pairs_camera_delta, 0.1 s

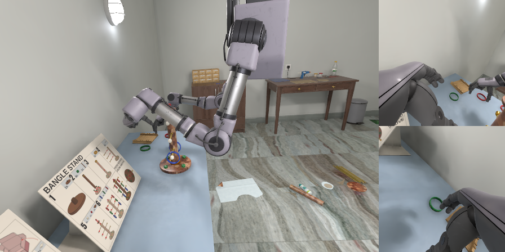R -170 29 1374, 8 94 33, -97 15 -18, 84, tips 15 -3 125, 25 96 125, 5 97 125, -11 40 66, -27 38 59. L -219 -22 982, 34 36 87, 88 20 -43, 84, tips 14 3 124, 25 -96 126, 5 -97 125, -11 -40 66, -27 -38 59. Base. Camera 1380, -7 -93 -36

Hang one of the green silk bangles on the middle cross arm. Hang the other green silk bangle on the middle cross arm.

R: position x=-2 y=-2 z=+2 rotation rx=+1.7 ry=-0.8 rz=-0.1 grip=-1 thumb thumb_x=+0 thumb_y=+0 thumb_z=+0 index index_x=+0 index_y=+0 index_z=+0 middle middle_x=+0 middle_y=+0 middle_z=+0 ring ring_x=+0 ring_y=+0 ring_z=+0 little little_x=+0 little_y=+0 little_z=+0 | L: position x=+0 y=+0 z=+0 grip=-1 thumb thumb_x=+0 thumb_y=+0 thumb_z=+0 index index_x=+0 index_y=+0 index_z=+0 middle middle_x=+0 middle_y=+1 middle_z=+0 ring ring_x=+0 ring_y=+0 ring_z=+0 little little_x=+0 little_y=+0 little_z=-1
